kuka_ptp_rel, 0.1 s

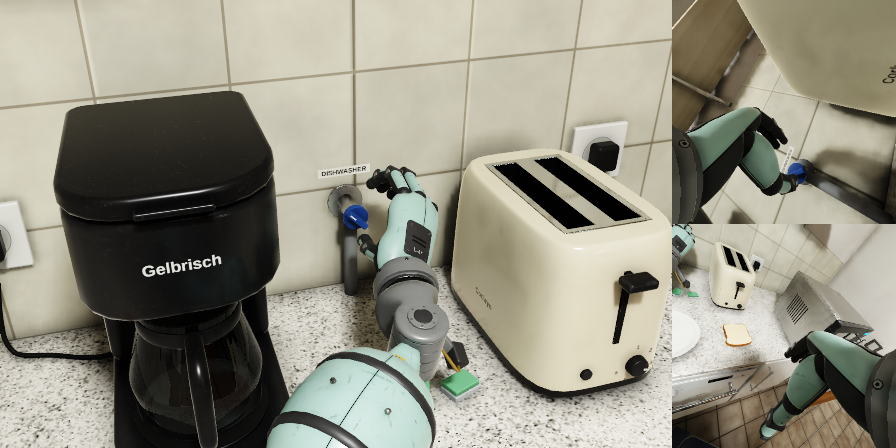R joints 134 12 -90 116 -84 88 -77, 380 56 1165, 0 0 -100, 100 0 0, 96, tips 15 -12 123, 21 106 124, 4 106 125, -13 107 122. L joints 46 48 -31 68 -46 -35 57, 741 617 1046, 54 80 -27, -64 18 -75, 51, tips 14 -15 123, 21 -81 125, 4 -82 125, -13 -79 122. Torso joints 366. Camera 73 291 1445, 76 44 -48, 49 -87 -2

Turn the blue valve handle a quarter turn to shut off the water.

L: PTP_REL {A1 -0.44, A2 1.51, A3 0.19, A4 4.18, A5 3.74, A6 -2.35, A7 -3.36}
L: GRIP(68.0)
L: SET_thumb({thumb_x 0.0, thumb_y 3.4, thumb_z 0.2})
L: SET_index({index_x 0.1, index_y -3.2, index_z 0.1})
L: SET_middle({middle_x 0.0, middle_y -3.1, middle_z 0.3})
L: SET_ring({ring_x 0.0, ring_y -3.5, ring_z 0.3})
